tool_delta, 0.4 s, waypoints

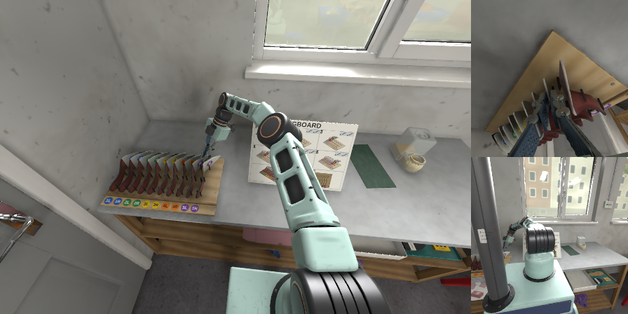R -144 682 600, -42 86 -30, 68 8 -73, 7. Base. Head 6 49. Camera 760, 0 75 66, 100 0 0

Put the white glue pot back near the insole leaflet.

R495499492500500500506 B500500500 E499500
